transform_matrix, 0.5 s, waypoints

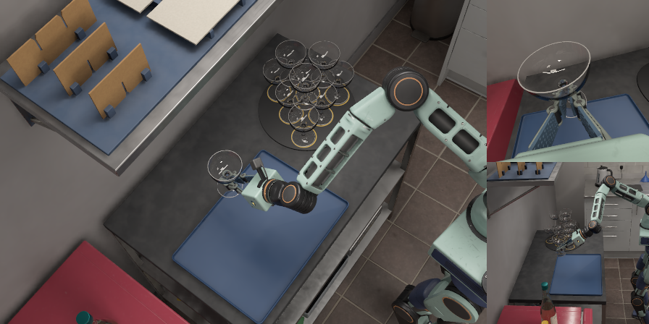R 603 406 188, 81 17 -56, 20 -98 0, 8. Camera -47 771 1623, 41 -26 -88, -67 -73 -9
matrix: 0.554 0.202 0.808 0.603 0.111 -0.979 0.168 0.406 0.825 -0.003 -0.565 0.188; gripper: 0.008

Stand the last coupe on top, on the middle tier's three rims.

matrix: 0.565 0.030 0.825 0.644 0.015 -1.000 0.026 0.239 0.825 -0.002 -0.565 0.291; gripper: 0.006
